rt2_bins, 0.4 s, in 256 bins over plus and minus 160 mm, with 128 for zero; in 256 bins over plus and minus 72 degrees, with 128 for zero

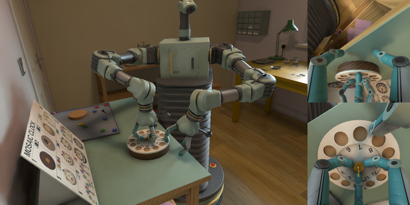R 510 -123 837, 0 0 -100, 95 -31 0, 29, tips 0 -23 133, 19 11 132, -19 11 133. L 522 10 830, -3 -42 -91, 90 39 -21, 80, tips 0 48 147, 42 -24 147, -42 -24 146. Base. Camera 1308 112 1368, -89 -22 -39, -21 97 -6

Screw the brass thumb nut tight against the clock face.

0 128 128 128 128 128 193 245 128 134 128 123 125 128 133 125 128 128 128 128 128 128 128 138 128 128 128 128 128 128 128 127 129 128 128 128
